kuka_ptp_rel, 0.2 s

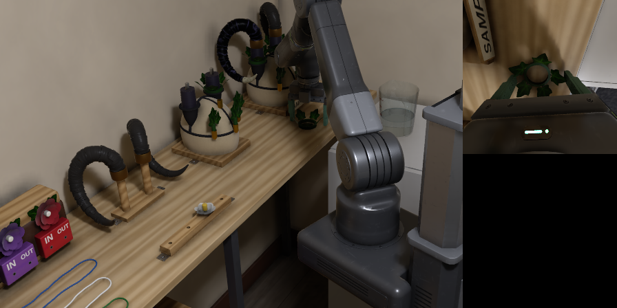R joints 26 55 71 0 54 -142, 560 -318 884, 0 0 -100, -90 -43 0, 99. Torso joints 492. Base. Camera -695 945 1796, 69 -52 -50, -64 -77 -8

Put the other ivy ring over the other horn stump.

PTP_REL {A1 -0.04, A2 0.04, A3 -0.08, A4 0.05, A5 0.14, A6 0.01}
GRIP(95.8)
